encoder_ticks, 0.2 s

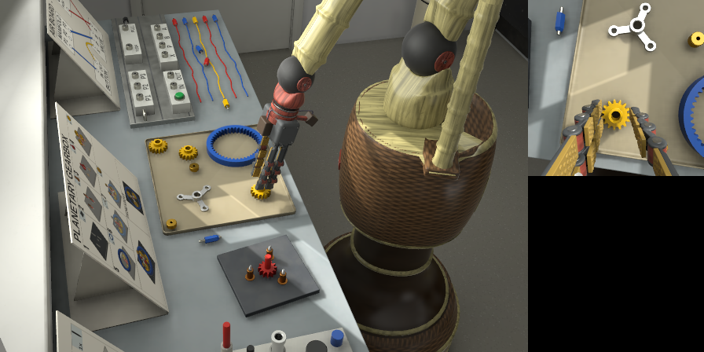R joints -34 -19 62 106 1 16 -1, 392 242 63, 22 15 -96, 55 -83 0, 38. Torso joints 144. Base. Camera 265 1357 1085, 8 -73 -67, -99 -14 4
1666,1828,2751,3257,2059,2227,2040,38,144,0,0,2048

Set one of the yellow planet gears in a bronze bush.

1666,1832,2753,3254,2055,2223,2044,38,144,0,0,2048
